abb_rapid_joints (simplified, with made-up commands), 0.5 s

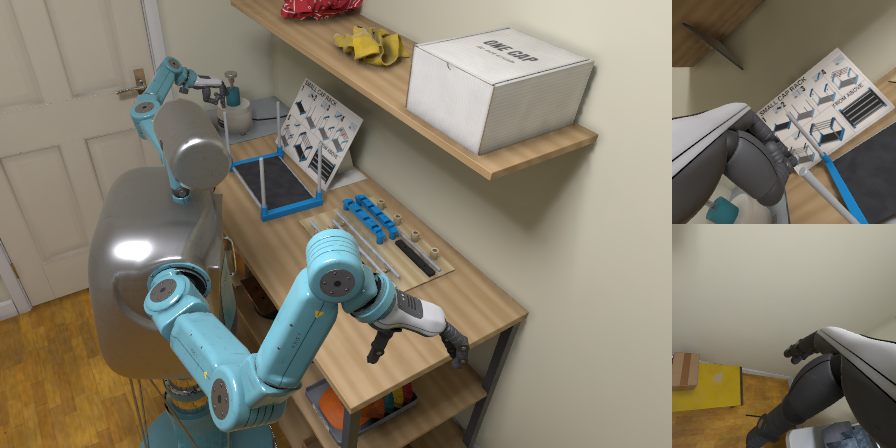R joints 119 64 -44 75 66 -115 9, 439 -515 512, 9 -1 -100, 98 -17 9, 96, tips 15 -12 123, 21 106 124, 4 106 125. L joints 94 123 -76 46 133 -70 -57, 125 818 277, 34 4 -94, -86 -38 -33, 0, tips 21 -44 80, 18 -45 124, 6 -44 75. Torso joints 309. Base. Camera 234 -960 1122, 14 77 -62, 99 -15 4
T_ROB_R: MoveAbsJ [119.2,63.7,-43.8,75.5,66.2,-115.2,8.9], v10, fine, tool0;
T_ROB_R: g_MoveTo 96.0;
T_ROB_R: Set_thumb [15.0,-12.0,123.1];
T_ROB_R: Set_index [21.2,105.6,124.3];
T_ROB_R: Set_middle [4.0,106.3,125.3];
T_ROB_L: MoveAbsJ [93.6,122.6,-76.4,46.4,133.1,-69.6,-56.9], v10, fine, tool0;
T_ROB_L: g_MoveTo 0.0;
T_ROB_L: Set_thumb [21.1,-44.0,80.2];
T_ROB_L: Set_index [17.7,-45.4,123.6];
T_ROB_L: Set_middle [6.2,-44.0,74.5];
Set_torso [309.3];
Set_base [0.0,0.0,0.0];

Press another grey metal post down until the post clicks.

T_ROB_L: MoveAbsJ [96.8,123.0,-79.8,47.3,132.8,-68.3,-58.1], v40, fine, tool0;
T_ROB_L: Set_thumb [21.1,-44.5,80.3];
T_ROB_L: Set_index [17.4,-47.5,124.1];
T_ROB_L: Set_middle [6.2,-43.9,74.4];
Set_base [0.1,0.1,0.0];
